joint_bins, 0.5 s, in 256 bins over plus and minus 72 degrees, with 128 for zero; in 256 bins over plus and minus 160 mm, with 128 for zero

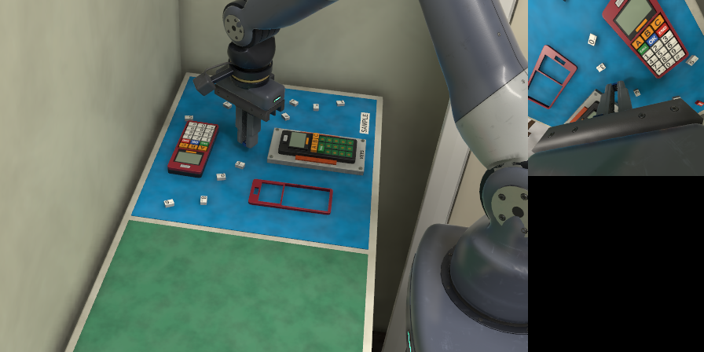R joints 36 48 85 0 47 86, 449 -281 33, 0 0 -100, 85 -52 0, 9. Torso joints 537. Base. Camera 318 643 772, 8 -74 -66, -99 -15 5

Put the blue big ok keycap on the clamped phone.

145 112 150 128 122 71 19 128 128 128 128
